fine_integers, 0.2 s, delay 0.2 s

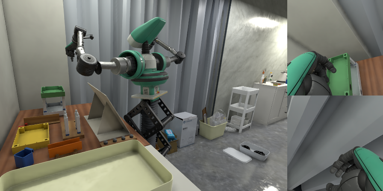R 289 -464 462, 1 0 -100, 91 -40 1, 20, tips 15 29 124, 21 65 126, 4 64 125, -12 65 121, -27 67 109. L 442 329 424, 4 -1 -100, -99 12 -4, 42, tips 15 -6 125, 15 -81 126, 6 -43 74, -10 -40 67, -21 -39 60. Base. Camera -577 1099 479, 47 -85 -25, -87 -50 4
28914,-46354,46232,26288,17122,223,2017,1473,2897,12447,2062,6459,12587,409,6370,12488,-1236,6465,12135,-2734,6677,10916,44220,32942,42389,-20708,23284,-494,4174,1531,-554,12458,1516,-8125,12560,608,-4332,7445,-973,-4007,6656,-2118,-3903,5978,0,0,0

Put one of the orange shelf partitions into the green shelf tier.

28960,-46429,46198,26288,17115,213,2061,1470,2907,12447,2060,6531,12541,411,6376,12485,-1234,6471,12132,-2802,6603,10905,40660,41295,36645,-19505,24149,-854,1760,1528,-2225,12456,1522,-6206,12556,600,-4314,7388,-985,-3970,6696,-2113,-3910,5924,6,-10,-1
